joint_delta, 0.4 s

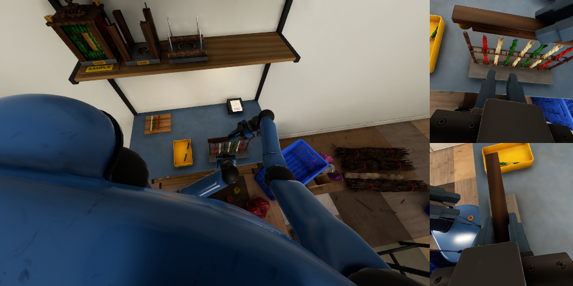R joints -21 37 53 44 -98 -98, 526 117 211, -37 60 -71, 85 53 0, 24. L joints -41 -15 117 -41 -85 67, 416 119 188, 62 33 -71, 48 -88 0, 20. Torso joints 830. Base. Camera 90 28 919, 45 20 -87, 41 -91 0

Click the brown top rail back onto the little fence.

R497503473499517481476 L485472542502493488500 B500500500
